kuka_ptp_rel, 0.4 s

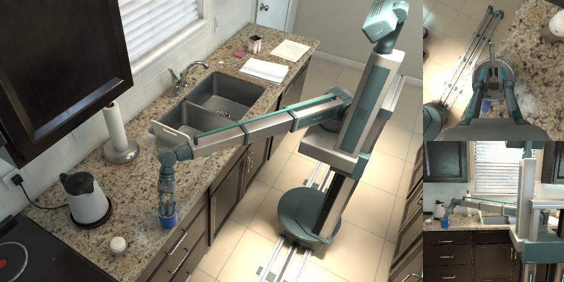R joints -57 91 230 230 34 -75 113, 482 890 96, -30 52 -80, 87 50 0, 17. Torso joints 684. Camera -81 1452 1281, 37 -61 -70, -85 -53 1

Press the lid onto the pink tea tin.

PTP_REL {A1 0.49, A2 1.25, A3 -1.6, A4 -1.6, A5 -0.06, A6 -1.30, A7 0.30}
